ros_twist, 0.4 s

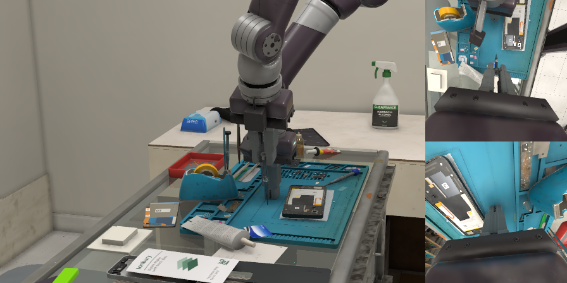R 463 125 17, 0 -14 -99, 100 -1 0, 2. L 433 289 143, 6 -34 -94, -100 2 -7, 14. Base. Camera 121 1414 486, 33 -91 -26, -94 -33 -3

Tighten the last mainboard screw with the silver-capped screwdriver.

right_twist: {linear: {x: 0.001, y: -0.001, z: 0.006}, angular: {x: 0.00, y: 0.00, z: 0.00}}
right_gripper: {position: 0.006}
left_twist: {linear: {x: 0.000, y: 0.000, z: 0.000}, angular: {x: 0.00, y: 0.00, z: 0.00}}
left_gripper: {position: 0.000}
cmd_vel: {linear: {x: 0.000, y: 0.000}, angular: {z: 0.000}}
